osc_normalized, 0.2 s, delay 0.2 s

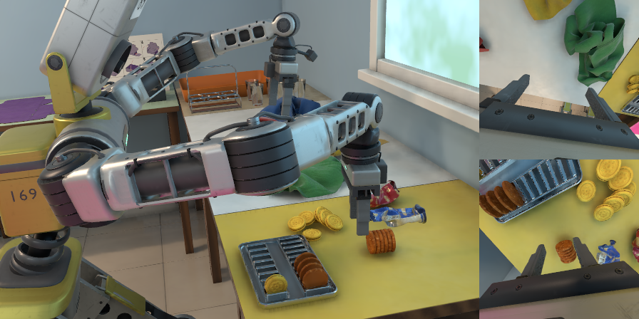R 519 -164 74, 0 0 -100, 19 98 0, 54. L 490 309 181, -14 0 -99, 4 -100 0, 110. Base. Camera 194 -941 514, 13 93 -35, 98 -17 -7

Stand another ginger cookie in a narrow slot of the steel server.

[0.004, 0.005, -0.002, -0.010, -0.003, 0.018, 0.02, 0.000, 0.000, 0.000, 0.000, 0.000, 0.000, -1.00, 0.000, 0.000, 0.000]
